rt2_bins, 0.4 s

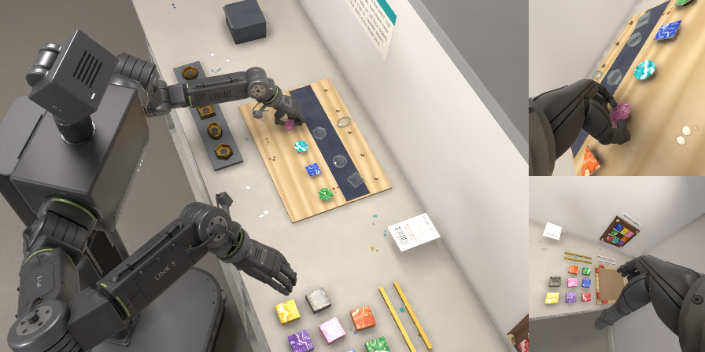R 473 -165 449, 0 0 -100, 100 0 0, 81, tips 13 -10 103, 18 89 104, 3 90 105, -11 90 102, -24 88 86. L 380 493 16, 0 1 -100, -98 -18 0, 15, tips 14 -19 91, 14 -58 92, 6 -37 57, -8 -34 52, -18 -33 47. Base. Camera 598 -602 1531, -14 51 -85, 97 24 -2

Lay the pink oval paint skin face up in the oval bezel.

0 128 128 128 128 128 128 0 128 128 128 128 128 128 128 128 128 128 128 128 128 128 128 127 127 138 128 128 128 253 128 128 128 128 128 128 128 128 126 128 128 127 128 127 126 128 128 128
